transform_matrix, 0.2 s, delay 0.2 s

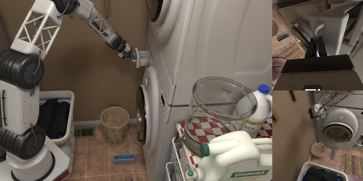R 928 130 900, 52 -48 -71, 53 -47 71, 9. Camera -153 -778 1767, 60 47 -64, 65 -76 5
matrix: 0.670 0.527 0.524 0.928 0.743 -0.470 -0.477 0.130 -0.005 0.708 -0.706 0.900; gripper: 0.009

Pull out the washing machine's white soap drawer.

matrix: 0.673 0.524 0.522 0.884 0.739 -0.477 -0.475 0.170 0.000 0.706 -0.708 0.900; gripper: 0.000
